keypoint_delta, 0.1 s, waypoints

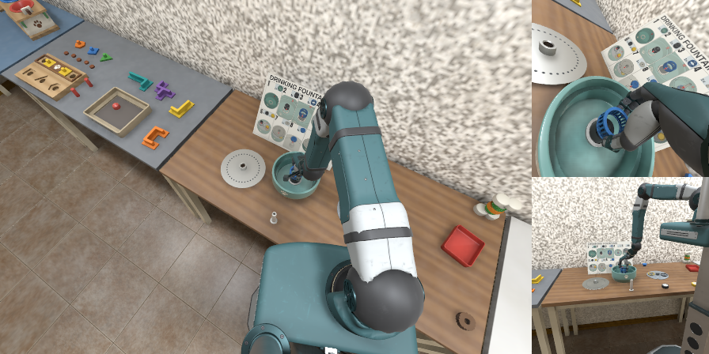R 131 940 531, 0 100 0, -9 0 100, 50, tips 15 10 124, 21 76 125, 4 74 125. Base. Camera 1022, 0 88 47, 100 0 0

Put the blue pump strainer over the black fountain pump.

R502510500498500515502500485t501518498i499488498m500492498 B500500500
